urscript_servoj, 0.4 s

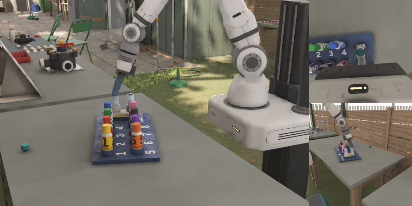R joints 25 18 126 12 18 -21, 497 -192 964, 31 -8 -95, -27 -96 -1, 24. Torso joints 515. Base. Camera 857 1158 1383, -34 -89 -32, -93 36 -1
servoj([0.4428, 0.3177, 2.2002, 0.2079, 0.3075, -0.3590])
rq_move(200)
set_torso([0.515])
set_base([0.000, 0.000, 0.0000])

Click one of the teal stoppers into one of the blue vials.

servoj([0.4414, 0.3177, 2.1946, 0.1915, 0.3254, -0.3410])
rq_move(170)
